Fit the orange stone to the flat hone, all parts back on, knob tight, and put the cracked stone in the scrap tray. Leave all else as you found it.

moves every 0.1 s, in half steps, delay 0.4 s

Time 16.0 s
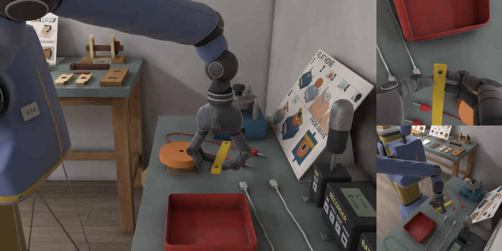C523 R517623462501600501403500525018t500479658i515520660m485520660e441503393

R498510501e504512495
R500500500e500506496
hold
hold
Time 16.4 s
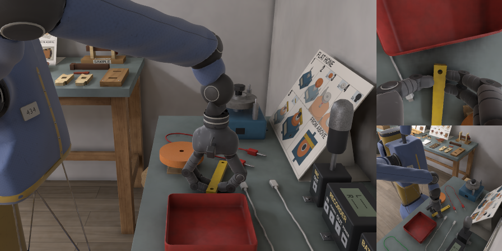C523 R515633458500600500404500527018t500479658i515520660m485520660e441509388

hold
Rt500506497i500494498m500493497
R499496503t500499500i500499500m500499500
R499494503t500499500i500501500m500501500
R499490503t500498500i500503500m500503500
R499474503t500497500i500504500m500504500
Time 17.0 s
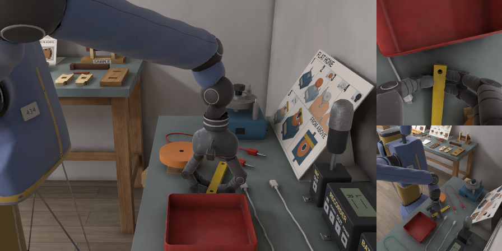C523 R515634458500600500404500527018t500479658i515519660m485519660e442510388

R498454505499502498500t500492502i500508500m500508500
R502438521501512497500t500487502i500514502m500514502
R508430543500524496500e498470521
R515430564501536488500t500493501e501470529
